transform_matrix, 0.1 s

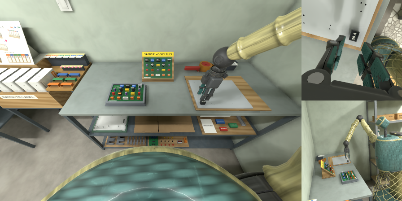R 537 -355 100, 0 0 -100, -100 8 0, 38. Base. Camera 127 -7 554, 65 -5 -76, -7 -100 0
matrix: -0.082 -0.997 -0.004 0.537 -0.997 0.082 -0.002 -0.355 0.003 0.003 -1.000 0.100; gripper: 0.038
base: 0.000 0.000 0.000

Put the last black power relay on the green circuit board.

matrix: -0.082 -0.997 -0.005 0.535 -0.997 0.082 -0.012 -0.372 0.012 0.004 -1.000 0.091
base: 0.000 0.000 -0.001
